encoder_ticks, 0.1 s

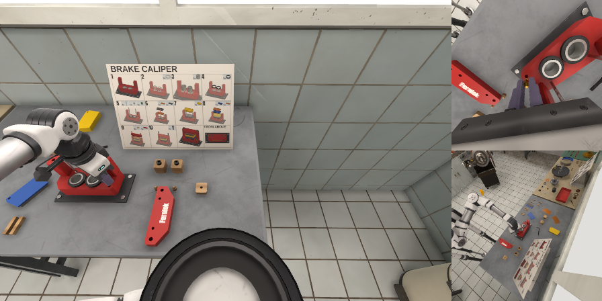R joints -102 107 99 113 78 75 -156, 556 330 92, 0 0 -100, 53 85 0, 11. Torso joints 670. Base. Head -3 52. Camera 245 -4 605, 62 -3 -79, -5 -100 0
890,3265,3177,3333,2931,2901,273,11,670,0,0,2048,2015,2639

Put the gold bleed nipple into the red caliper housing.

885,3263,3180,3334,2933,2899,278,0,670,0,0,2048,2015,2639
